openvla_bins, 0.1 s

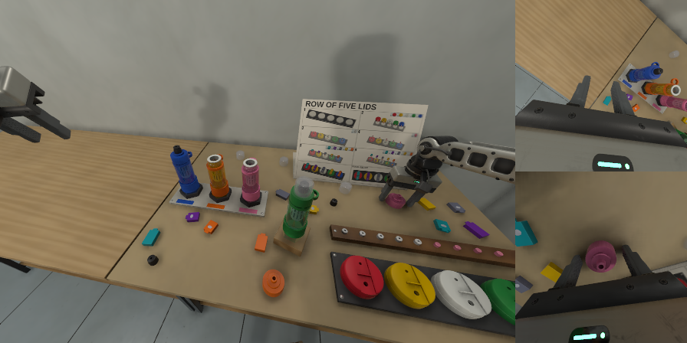R 472 97 586, 0 77 64, -96 -19 22, 73. L -402 -73 328, -13 35 93, 96 -18 21, 39. Base. Head -5 40. Camera 1267, 0 -77 -64

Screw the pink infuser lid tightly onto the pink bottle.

128 128 128 128 128 128 77 128 128 128 128 128 128 90 128 128 128 128 128
